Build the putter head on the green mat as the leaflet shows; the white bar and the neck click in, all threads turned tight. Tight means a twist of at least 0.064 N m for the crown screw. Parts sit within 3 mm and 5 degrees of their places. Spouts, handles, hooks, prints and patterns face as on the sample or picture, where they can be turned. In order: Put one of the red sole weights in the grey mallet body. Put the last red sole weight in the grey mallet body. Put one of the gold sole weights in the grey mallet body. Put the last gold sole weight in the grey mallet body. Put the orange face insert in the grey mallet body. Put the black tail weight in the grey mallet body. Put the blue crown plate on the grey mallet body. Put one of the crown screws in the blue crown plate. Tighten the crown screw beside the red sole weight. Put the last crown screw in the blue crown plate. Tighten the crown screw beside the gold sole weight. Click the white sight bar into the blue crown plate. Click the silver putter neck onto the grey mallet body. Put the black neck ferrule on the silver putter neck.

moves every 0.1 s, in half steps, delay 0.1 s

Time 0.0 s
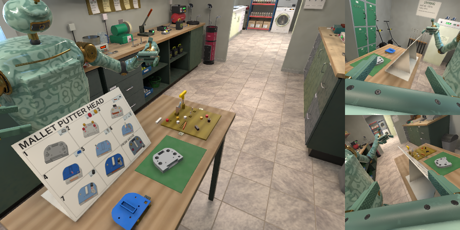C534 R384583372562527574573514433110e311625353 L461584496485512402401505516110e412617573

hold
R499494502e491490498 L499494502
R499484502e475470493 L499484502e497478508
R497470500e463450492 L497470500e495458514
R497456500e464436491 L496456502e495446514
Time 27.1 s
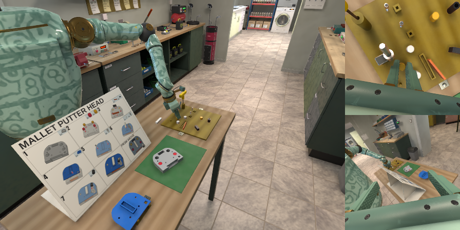C534 R356549320586527543540514410110e263576335 L508651471533594511533499406015e467546508

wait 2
L500488500
L501474496
L497464475499510502500
L490462450499520504500
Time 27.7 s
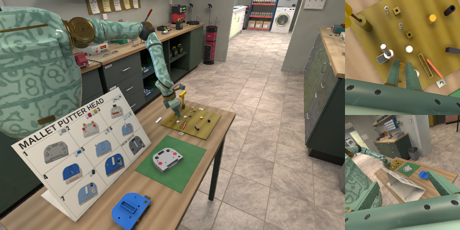C534 R356549320586527543540514410110e263576335 L508648470533594511532499405015e467545508

L486468429499526504500
L485478418500530503500
L485484413499534502500
L483486414499534502500
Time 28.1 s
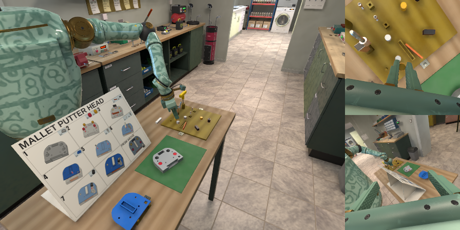C534 R356549320586527543540514410110e263576335 L505641453532595503509500400015e468547506

L483488414499534502500e515524471
L483492414499532502500e515526467
L484494412499532502500
L483498417500534500500
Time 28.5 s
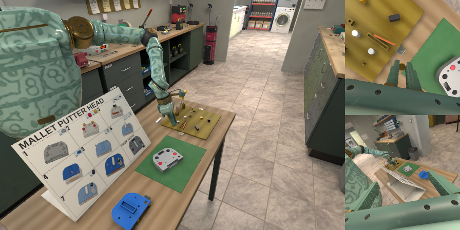C534 R356549320586527543540514410110e263576335 L502640437531595496488500401015e471551501

L484500415498534499500
L483504414497532498500
L483504414497532498500
L483506417498532496500
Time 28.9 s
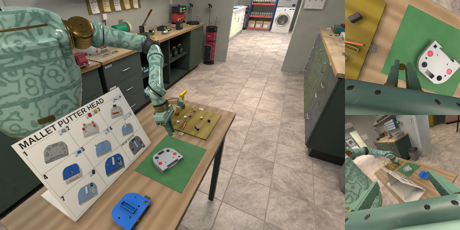C534 R356549320586527543540514410110e263576335 L499640419530595488465499407015e473559492

L486512426498530496500
L488520440498524496500
L493524467498514499500
L496524489
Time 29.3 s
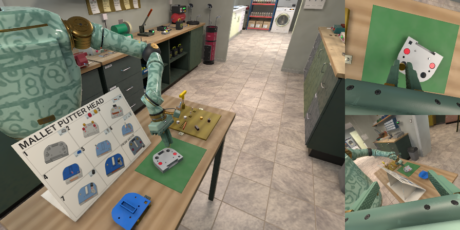C534 R356549320586527543540514410110e263576335 L496643404529594481447500415015e475565482

L497516500
hold
hold
hold
L502504501
